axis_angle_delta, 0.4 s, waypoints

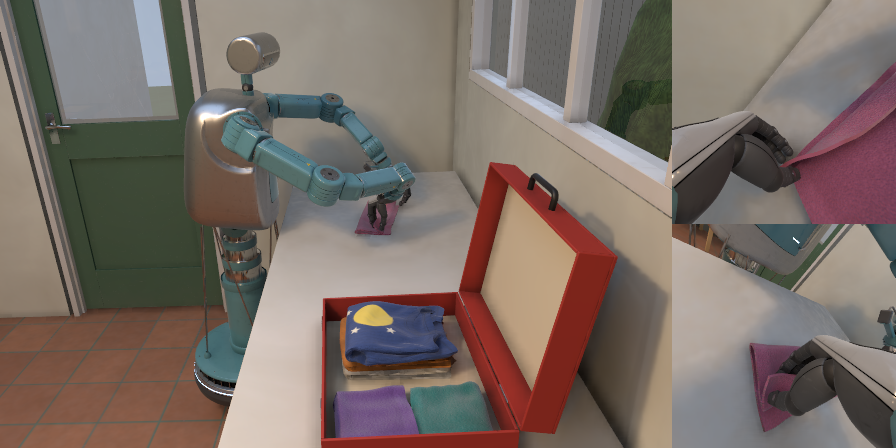R 495 -149 24, 0 0 -100, -50 87 0, 18, tips 15 30 124, 21 63 125, 4 63 125. L 591 72 24, -6 3 -100, -95 30 7, 18, tips 15 -30 124, 21 -64 125, 4 -63 125. Base. Camera 293 -1876 749, 3 92 -38, 100 -5 -5

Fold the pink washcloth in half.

right position: 0.3 -0.4 0.0; gripper: 4.0; thumb: 0.0 -1.8 0.0; index: 0.0 0.8 0.0; middle: 0.0 0.9 0.0
left position: 0.5 -0.3 0.1; rotation: -0.55 -0.84 -0.03 1.8; gripper: 3.2; thumb: 0.0 0.9 0.0; index: 0.0 -0.9 0.0; middle: 0.0 -0.9 0.0
base: 0.0 0.0 0.0
